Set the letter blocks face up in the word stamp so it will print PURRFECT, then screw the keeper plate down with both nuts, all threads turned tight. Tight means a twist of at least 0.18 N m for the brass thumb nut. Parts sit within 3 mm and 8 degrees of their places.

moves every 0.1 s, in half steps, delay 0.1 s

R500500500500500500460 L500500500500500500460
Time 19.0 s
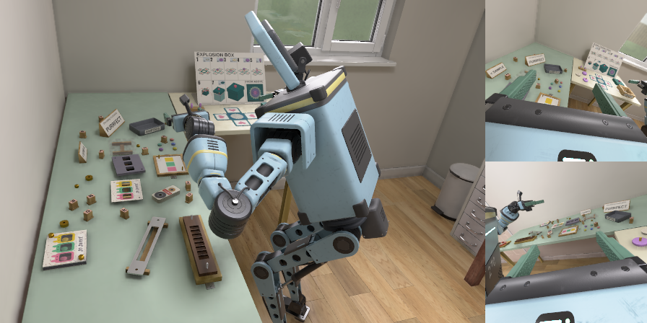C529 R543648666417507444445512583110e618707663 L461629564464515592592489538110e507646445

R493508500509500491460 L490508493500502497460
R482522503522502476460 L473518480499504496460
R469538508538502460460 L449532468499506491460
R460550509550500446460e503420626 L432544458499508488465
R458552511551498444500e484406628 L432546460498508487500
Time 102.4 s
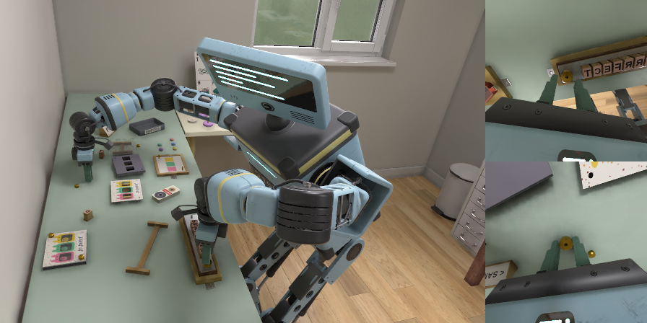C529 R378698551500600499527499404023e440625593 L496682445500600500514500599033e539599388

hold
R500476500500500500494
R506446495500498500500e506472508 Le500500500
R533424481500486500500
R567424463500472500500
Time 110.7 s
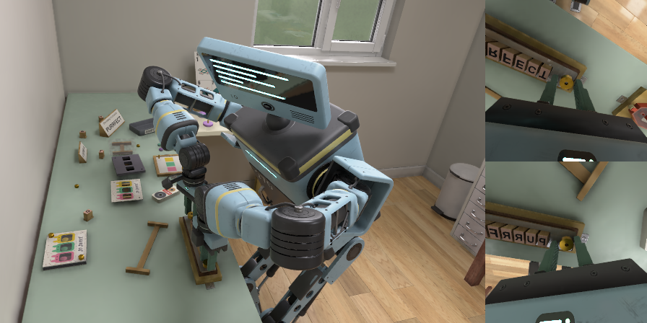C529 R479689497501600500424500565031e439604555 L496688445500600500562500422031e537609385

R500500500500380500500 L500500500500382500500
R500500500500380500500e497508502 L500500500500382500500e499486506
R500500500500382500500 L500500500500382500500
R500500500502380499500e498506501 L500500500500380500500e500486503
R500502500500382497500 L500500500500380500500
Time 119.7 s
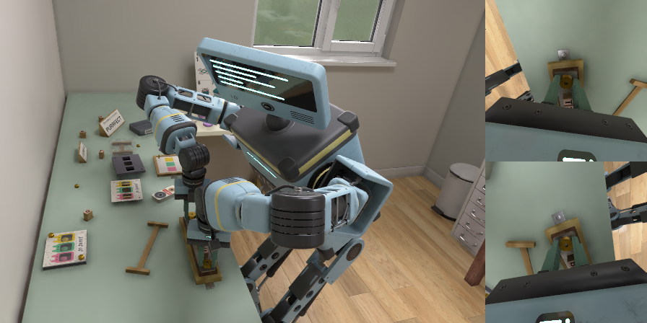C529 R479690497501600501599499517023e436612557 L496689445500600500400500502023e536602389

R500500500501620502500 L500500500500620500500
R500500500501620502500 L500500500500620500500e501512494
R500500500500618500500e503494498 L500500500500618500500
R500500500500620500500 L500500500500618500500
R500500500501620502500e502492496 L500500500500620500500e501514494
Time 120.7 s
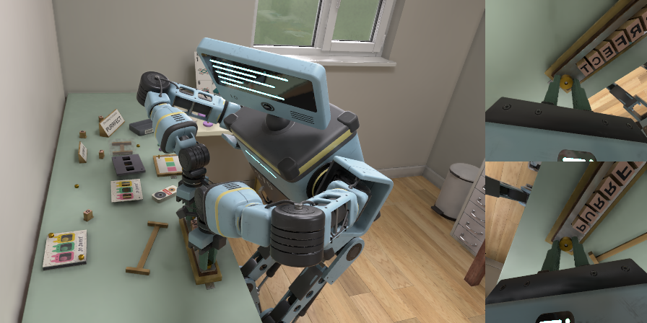C529 R479690497501600501446501416023e437609556 L496689445500600499569500572023e537609386

R500502497500620500500 L500502503502620499500
R499502498501618502500e504492495 L500502503502618499500e499508496
R499502498501618502500 L500502503502618499500
R499502498500618503500e504488495 L500502503502620499500
R499502498500618503500 L501502502502620499500
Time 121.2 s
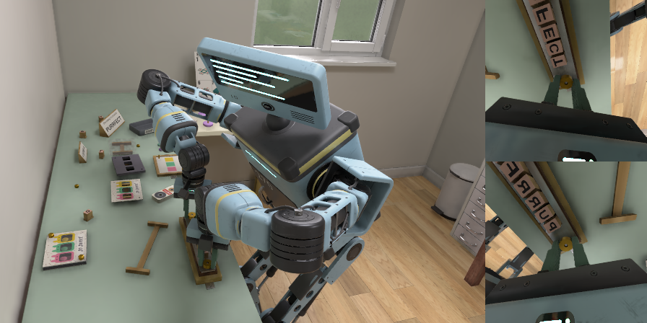C529 R479690498501600501401501510023e438607556 L496689445500600499596500471023e537611385

R499502498501618502500e504490495 L501502502502618499500e500506497
R499502498501618502500 L501502502502618499500
R499502498501618502500e504488495 L501502502502618499500
R499502498501620502500 L501502502500620500500
R499502498501618502500e505488494 L501502502500620500500e498506497
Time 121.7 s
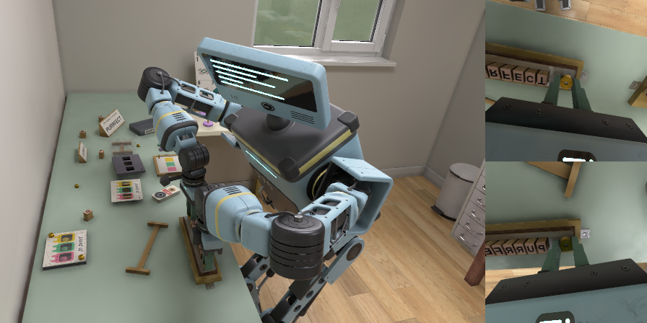C529 R479690497501600500464500593023e439604555 L496689445500600500516500401023e537614384

R499502498501618502500 L501502502500618500500
R500502500501610502500e505486494 L501502502500610500500
R500500500501570502500 L500502500500570500500
L500502500500528500500
R500500500500504500500
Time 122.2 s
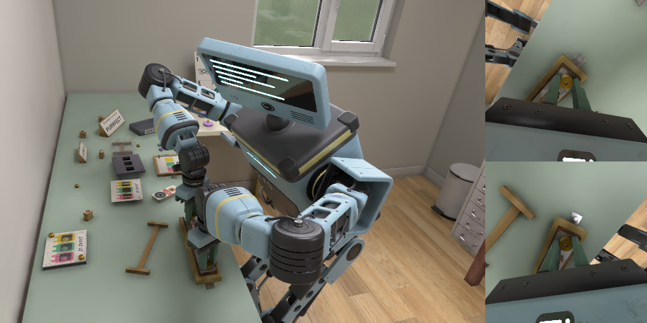C529 R479690497501600500555499583023e440601554 L496689445500600500429500430023e537616383

hold
R500500500500500500510 L500502500500498500510
R500500500500500500508 L500502500500498500508
hold
hold
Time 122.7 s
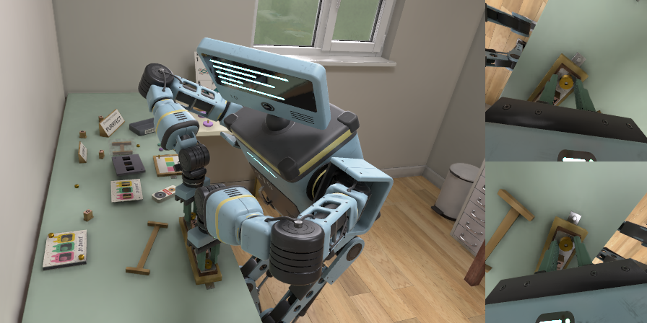C529 R479690497501600500557499582030e440601554 L496689445500600500427500432033e537616383

R500500500500492500500 L500500500500492500500
R500502500500452500500 L500500500500452500500e498492504
R500502500500406500500 L500500500500406500500
R500502500500386500500 L500498500500386500500e500490503
R500500500499380498500 L500500500500380500500
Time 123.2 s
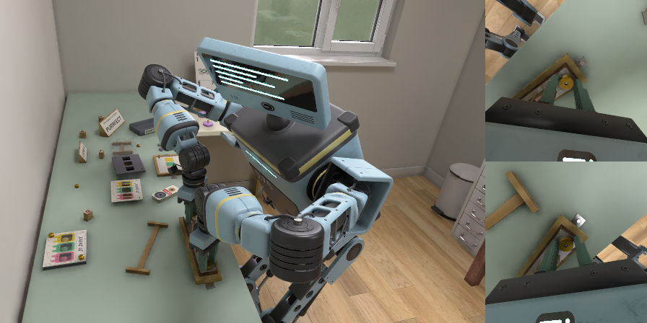C529 R479691497501600501526499597031e439602554 L496689445500600500455500411031e537615384

R500500500499380498500e496508505 L500500500500380500500e500492503
R500500500500382500500 L500500500502380499500
R500500500500380500500 L500500500500380500500e500488503
R500500500500380500500 L500500500500382500500
R498500501499380498500e500506503 L500500500500380500500
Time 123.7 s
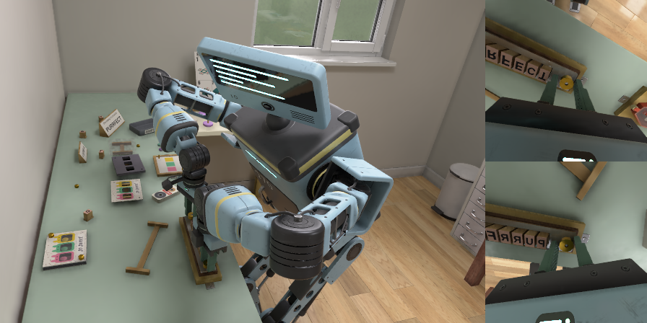C529 R479691497501600501433500574031e438605555 L496689445500600500551500414031e537613384

R500500500499382498500 L500500500500380500500e500492503
R499500498500382500500 L500500500500382500500
R500500500500380500500 L500498500500382500500e501490502
R500500500499382498500 L500500500500382500500
R500500500499382498500e498506501 L500500500500380500500e499486508
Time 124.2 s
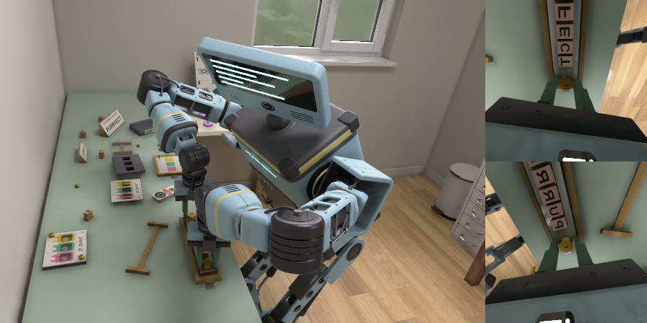C529 R479691497501600501404501473031e438607556 L496689445500600500600500507031e537611385

R500500500500380500500 L500500500500380500500
R500500500500382500500 L500500500500382500500
R500500500500380500500e498506501 L500502500500380500500e500490503
R500500500500382500500 L500500500500382500500
R501500502500382500500e498504501 L500498500500382500500e499482508
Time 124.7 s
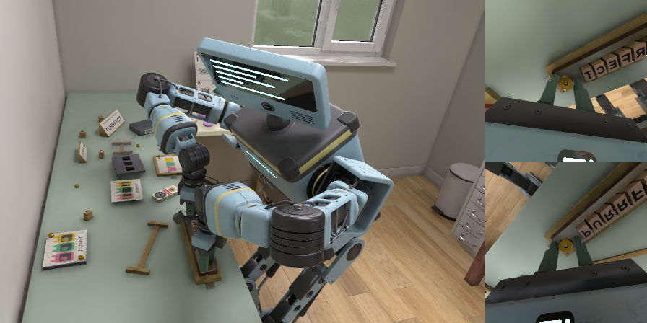C529 R479691497501600500493500400031e437609556 L496689445500600500527500596031e537608386

R501502502500380497500 L500500500499382498500
R500500500502380499500e497504502 L500500500499382498500
R499500498500380500500 L500500500500380500500
R499500498499382498500e500502500 L500500500500382500500e501486504
R500500500499382498500 L500500500500382500500
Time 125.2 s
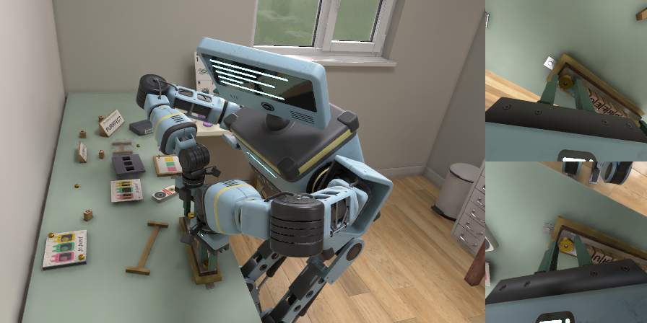C529 R479691497501600501586500449031e436611556 L496689445500600500426500568031e536605387

R500500500500382500500 L500500500498380501500e499482508
R500500500500388500488 L500500500499388498488
R500500500500430500500 L500500500500430500500
R500500500500474500500 L500500500500474500500
hold
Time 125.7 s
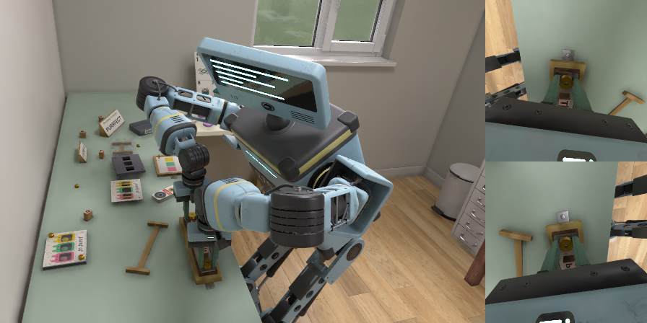C529 R479691497501600501591499541024e436613557 L496689445500600500402500479024e536602389

R500500500500508500500 L500500500500508500500
R500502500500550500493e502492499 L500500500500550500494e500500500
R500502500500594500504 L500500500500594500500
R500502500501616502500e502490496 L500500500500616500500
R500502500501618502500 L500500500500618500500
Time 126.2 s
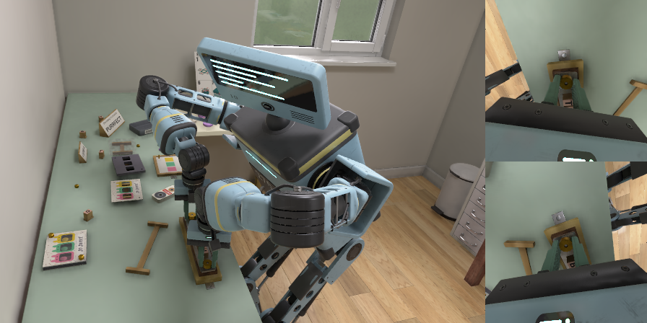C529 R479691497501600500600499508023e436612557 L496689445500600500401500512023e536602388

R500502500501618502500 L500500500500618500500
R500502500500620500500e502494499 L500502500500618500500e501512494
R500502500500618500500 L500502500500618500500
R500502500501618502500 L500502500500618500500
R500502500501620502500e502494496 L498502501500620500500e499512496
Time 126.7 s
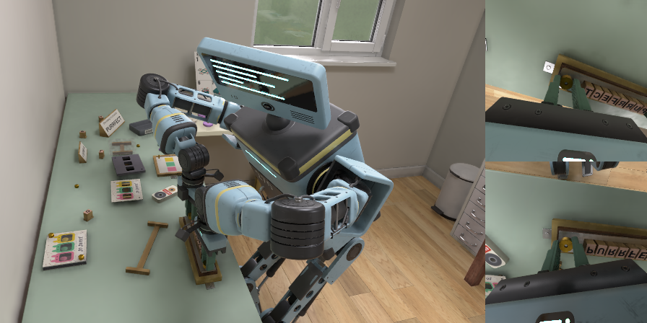C529 R479691497501600500552500415023e437610557 L496689445500600500466500594023e536606387

R502502499501620502500 L498502501500620500500
R502502499501620502500e502490496 L498502501500620500500e497506500
R502502499500620500500 L498502501500620500500
R502502499500620500500e502492499 L500502503500620500500
R502502499500620500500 L500502503500620500500
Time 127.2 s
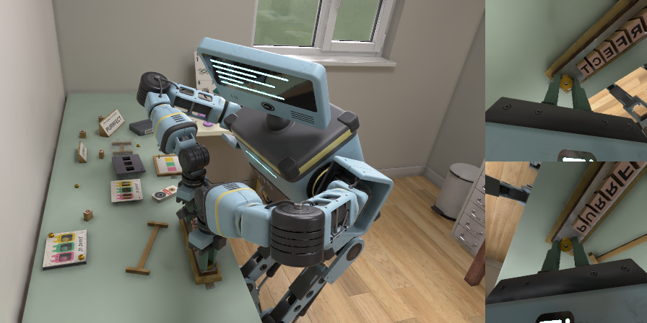C529 R479691497501600501447501415023e437609556 L496689445500600500569500572023e537609385

R502502499501620502500e500492497 L500502503502620499500
R502502499501618502500 L500502503502618499500
R500502497501618502500e504492495 L500502503502620499500e496506498
R500502497498620501500 L500502503502620499500
R499502498500620503500e504490495 L500502503502618499500
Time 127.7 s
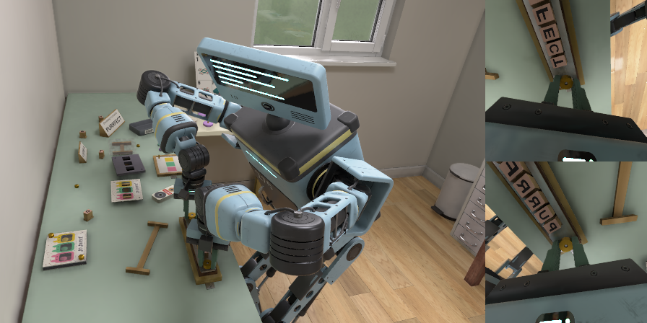C529 R479691497501600501400501509023e438607555 L496689445500600500596500471023e537612385

R499502498501618502500 L501502502502618499500
R499502498501618502500e504490495 L501502502500620500500e499506496
R499502498501620502500 L501502502500620500500
R499502498501620502500e504490495 L501502502502618499500e499504498
R499502498501620502500 L501502502502620499500
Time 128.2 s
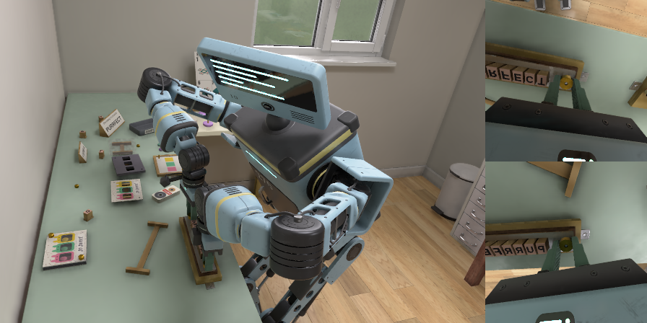C529 R479691497501600501464500593023e438605555 L496689445500600500517500401023e537614384

R500502500501620502500e505486494 L501502502500620500500
R500502500501612502500 L501502502500612500500
R500502500501570502500 L501502502500570500500
R500502500500526500500 L500502500500526500500
hold
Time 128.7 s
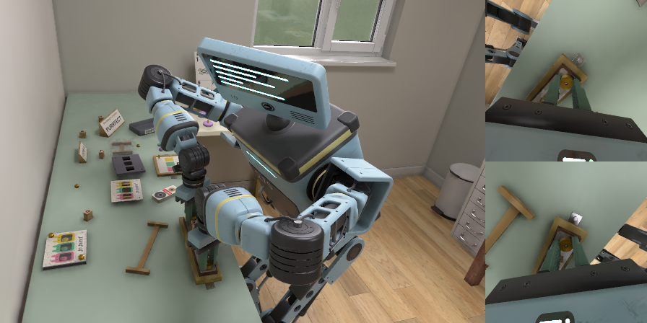C529 R479691497501600500556499583023e439602554 L496689445500600500429500430023e537616383

hold
R500502500500498500510 L500502500500500500510
R500502500500498500508 L500502500500500500508
hold
R500500500500500500500
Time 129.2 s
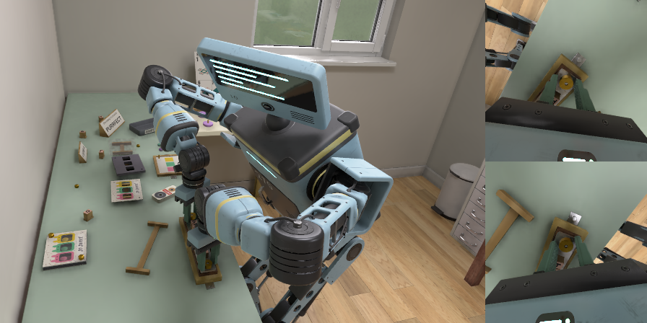C529 R479691497501600500557499582031e439603554 L496690445500600500427500431031e537616383

R500500500500492500500 L500500500500490500500
R500500500500450500500 L500500500500450500500e498492504
R500500500500406500500 L500500500500406500500
R500500500500386500500e497508502 L500500500500386500500e498490501
R500502500500382500500 L500500500500382500500
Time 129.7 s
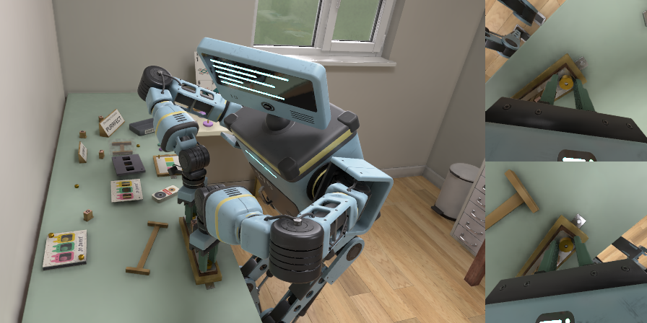C529 R479691497501600501525499597031e439604554 L496690445500600500456500410031e537615384

R500500500499380498500e498508501 L500498500500380500500e502490503
R500500500499380498500 L500500500500380500500
R500500500500380500500 L500500500500380500500e498494504
R500500500500380500500 L500500500500380500500
R500500500500382500500e498504501 L500500500500382500500e500490503
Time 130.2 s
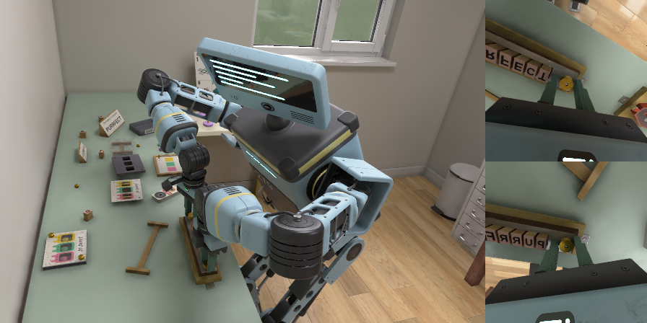C529 R479691497501600500425500566031e438606555 L496690445500600500560500420031e537613384

R500502500499382498500 L500500500500382500500
R500500500499380498500e498506501 L500500500500380500500e501490504
R500500500500380500500 L500500500500380500500
R500502500500382500500e499506498 L500500500500382500500e500490503
R500502500502380499500 L500500500500382500500
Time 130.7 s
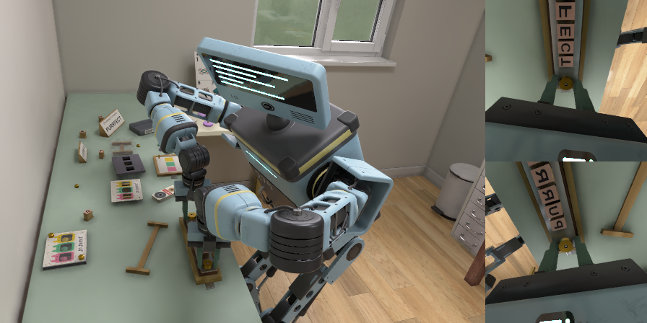C529 R479691497501600500404501473031e437608555 L496690445501600500600499508031e537611385

R500500500502380499500e498506501 L500500500500380500500e500488503
R502500499499380498500 L500500500500380500500
R502502499499382498500e500504503 L500500500500382500500e500488503
R500500500500380500500 L500500500500380500500
R500500500500380500500 L500500500498382501500e497486507
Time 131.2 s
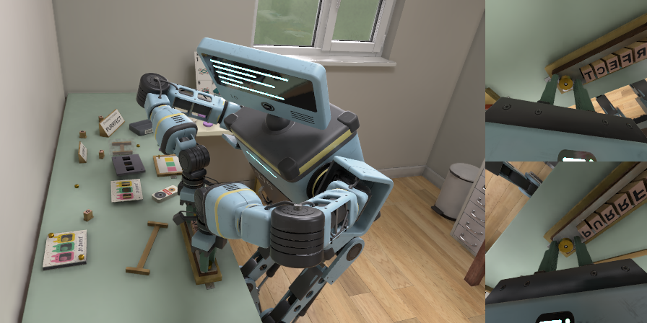C529 R479691497501600500492500400031e437610556 L496690445500600501527499596031e537609386

R500500500500380497500 L500500500499380498500
R498500501502382499500e498504501 L500500500500380500500e499486506
R500502500500382500500 L500500500500382500500
R502500499499380498500e500502500 L500500500500380500500e499486506
R500500500499380498500 L500500500500380500500
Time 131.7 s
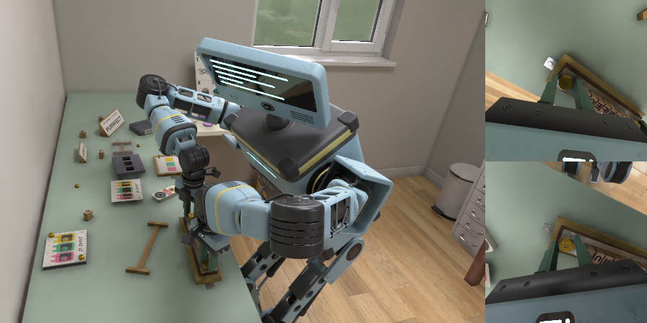C529 R479691497501600501586500448031e436611556 L496690445500600500427500568031e536605387

R498500501500380500500e500502500 L500500500500380500500e499484508
R500502500500388500488 L500500500499388498488
R502500499500428500500 L500500500499430498500
L500500500500474500500
R500500500500496500500
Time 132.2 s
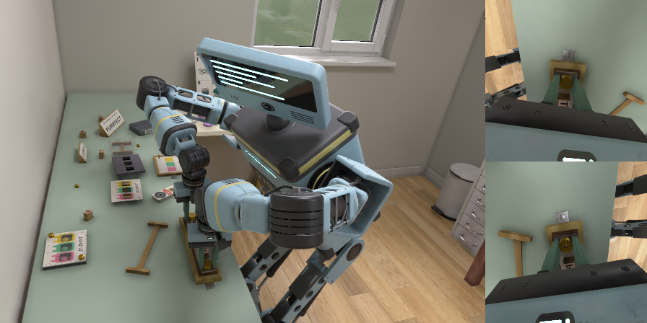C529 R479691497501600500591499541023e436613557 L496690445501600500402501479024e536602389

R500500500500508500500 L500500500500508500500
R500502500500550500495e502492499 L500500500500550500493
R500502500500594500500 L500500500500594500504
R500502500501614502500 L500500500500614500500e501510494
R500502500501618502500 L500500500500618500500
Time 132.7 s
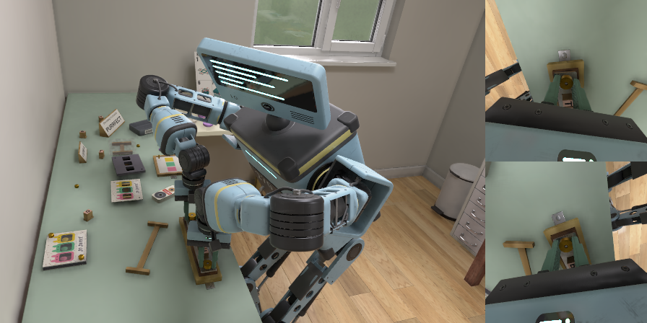C529 R479691497501600500600499508023e436612557 L496690445500600500401500512023e536604388

R500502500500618500500e502494499 L500500500502618499500
R500502500500620500500 L500500500502620499500
R500502500501620502500e502494496 L500500500500620500500e501510494
R500502500501620502500 L498500501500620500500
R500502500501620502500e502494496 L498500501500620500500e499512496
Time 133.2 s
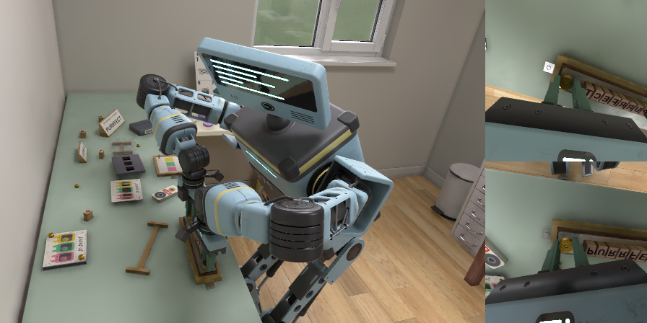C529 R479691497501600500553500415023e437611556 L496690445500600500466501594023e536607386

R500502500500620500500 L498500501502620499500e500506497
R500502500500620500500 L500502503502620499500
R500502500501618502500e503492493 L500502503503618500500
R500502500503620500500 L500502503503620500500
R500502500502620499500e502494496 L500502503502620499500e500508497
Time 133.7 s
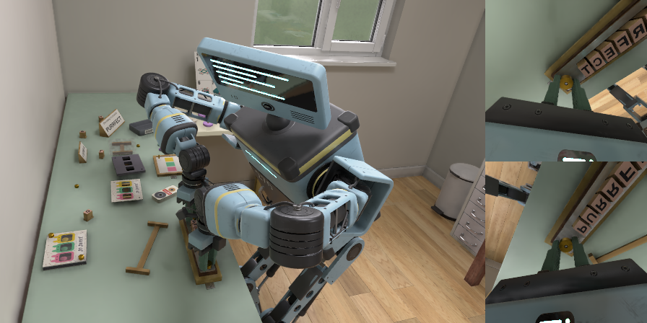C529 R479691497501600500448500415023e437609556 L496690445500600500569500573023e537610385

R500502500500620500500 L500502503502620499500
R500502500501620502500e503494493 L501502504502620499500
R500502500503620500500 L502502503502620499500
R500504500500620500500e504492495 L502502503502620499500e500506497
R499504498500620500500 L501502502502620499500
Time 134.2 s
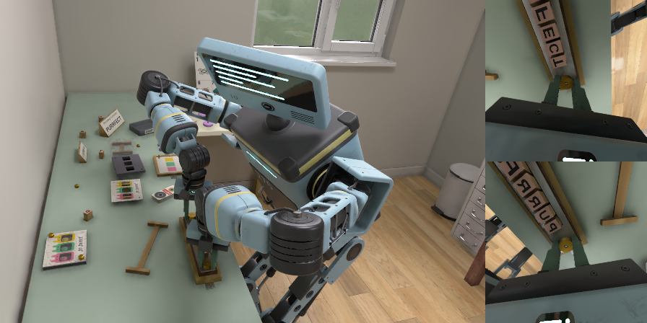C529 R479691497501600501400501508023e437608555 L496690445500600500596500471023e537612384

R499504498500620500500e502494496 L501502502502620499500
R499504498501618502500 L501502502500618500500
R500504500501620502500e503492493 L501502502500620500500e502506499
R499504498501620502500 L501502502502620499500
R499504498501620502500e503492493 L501502502500620500500
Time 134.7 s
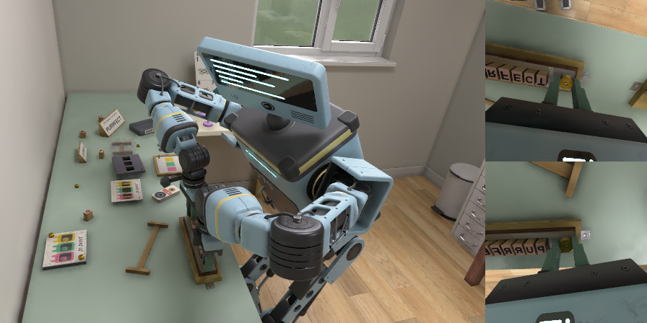C529 R479691497501600500463500593023e438605555 L496690445500600500516500401023e537614384

R499504498500622500500 L501502502500620500500
R499504498500614500500e504492495 L500502500499610498500e500504500
R499504498500572500500 L500502500500570500500
R497504500503528500500
R497504500502506499493
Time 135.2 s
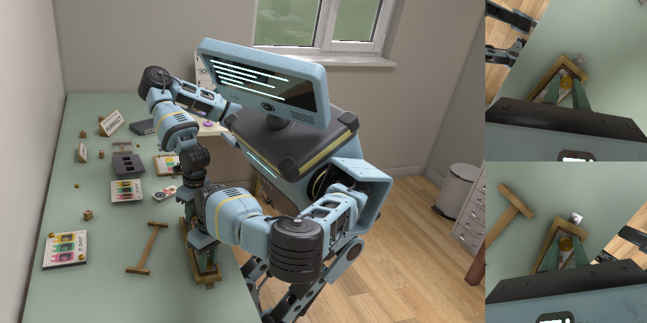C529 R480691497501600500554500584024e439603554 L496690445500600500429500430023e537616383

hold
R498504501
hold
hold
R498504501500500500510 L502502499499500498510
R498504501500500500507 L502502499499500498508
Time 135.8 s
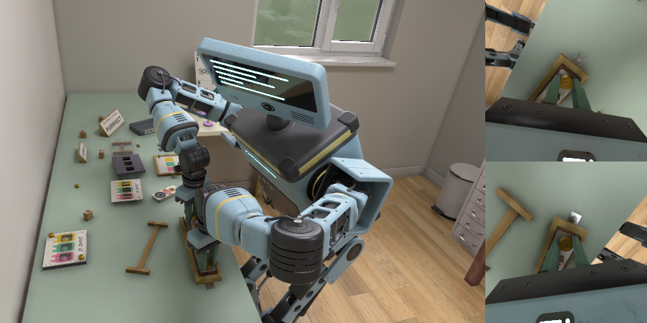C529 R480691497501600500557499582024e439603554 L496690445500600500427500431024e537616383

hold
hold
R499504498500480500500 L498500501500476500500
R499504498500446500500 L498500501500432500500e500494500
R502504499502422499500 L498500501500398500500
